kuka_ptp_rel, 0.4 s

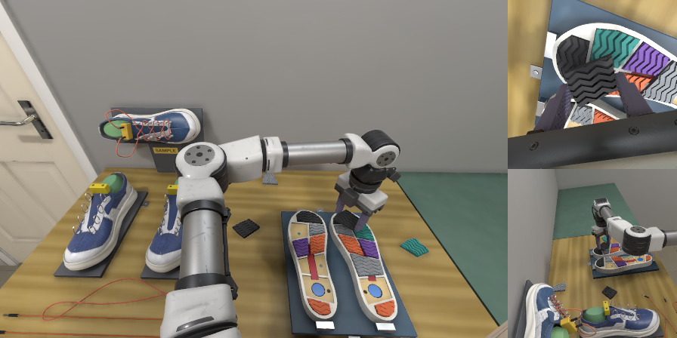R joints 7 99 89 100 82 90 -24, 513 -435 884, 1 0 -100, -99 -11 -1, 58. Torso joints 568. Base. Camera 249 -35 1372, 72 -32 -62, -40 -91 0

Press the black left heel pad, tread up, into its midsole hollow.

PTP_REL {A1 0.44, A2 2.92, A3 0.27, A4 13.83, A5 -2.07, A6 -3.45, A7 -42.82}
GRIP(49.1)
